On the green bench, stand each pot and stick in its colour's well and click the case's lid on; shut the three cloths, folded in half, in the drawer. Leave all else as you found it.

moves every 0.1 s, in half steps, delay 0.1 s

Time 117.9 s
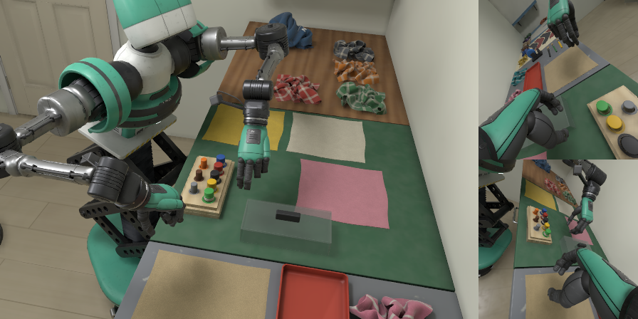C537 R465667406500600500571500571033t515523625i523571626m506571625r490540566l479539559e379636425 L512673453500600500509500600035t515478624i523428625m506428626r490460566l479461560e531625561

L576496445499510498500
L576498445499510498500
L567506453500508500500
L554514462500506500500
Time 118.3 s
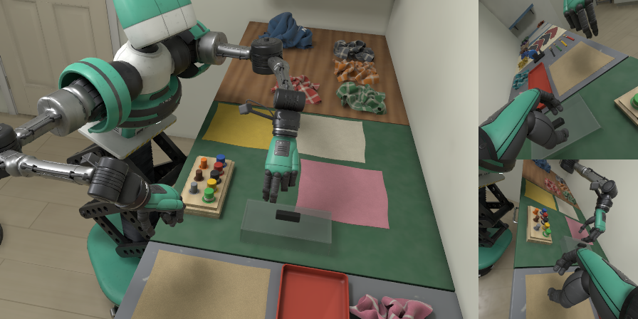C537 R465667406500600500571500571033t515523625i523571626m506571625r490540566l479539559e379636425 L528673441500600500516500599035t515478624i523428625m506428626r490460566l479461560e527632550

L539520472
L526520481
L517516489
L510510493
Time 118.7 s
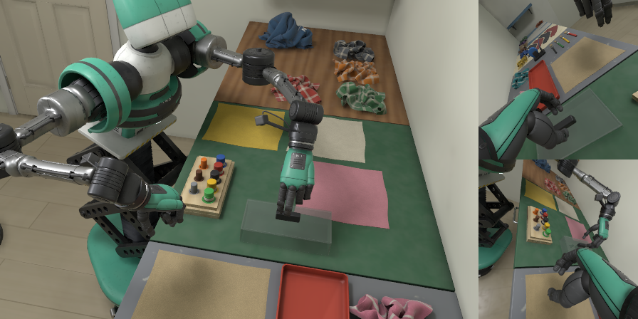C537 R465667406500600500571500571033t515523625i523571626m506571625r490540566l479539559e379636425 L535677436499600501518500598035t515478624i523428625m506428626r490460566l479461560e520636540

hold
hold
hold
L500502500t500497500i500502500m500503499
L502504499t500496499i500501500
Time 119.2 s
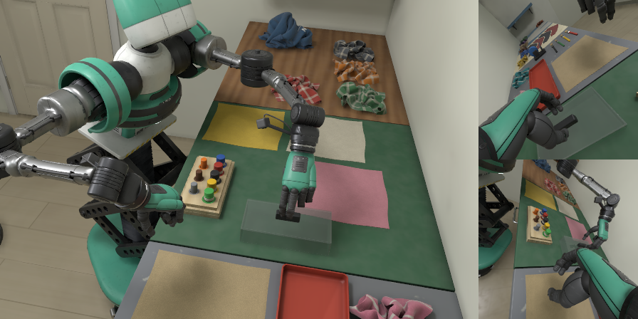C537 R465667406500600500571500571033t515523625i523571626m506571625r490540566l479539559e379636425 L536678435500600500518500598035t515478624i523428625m506428626r490460566l479461560e519637538

L502510499t501491499i500503500m500505499r500500498l500500498
L502514499t500499500i501500500m499500500r499500500l501500500
L503520501t500496500i500503500m500502500r500500499l500500499
L503520501499500498500t500504500i500501500m500499500r500500501l500500501
